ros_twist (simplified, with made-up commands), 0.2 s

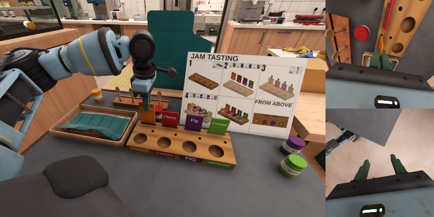R 358 -330 164, 1 0 -100, 91 -41 1, 60. L 482 353 119, -1 0 -100, -88 -48 1, 5. Base. Head 40 38. Camera 217 56 418, 60 51 -62, 64 -77 0

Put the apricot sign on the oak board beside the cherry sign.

right_twist: {linear: {x: 0.000, y: 0.000, z: 0.000}, angular: {x: 0.00, y: 0.00, z: 0.00}}
right_gripper: {position: 0.060}
left_twist: {linear: {x: 0.000, y: 0.000, z: -0.027}, angular: {x: 0.00, y: 0.00, z: 0.00}}
left_gripper: {position: 0.000}
cmd_vel: {linear: {x: 0.000, y: 0.000}, angular: {z: 0.00}}
head: {pan: 0.00, tilt: 0.00}
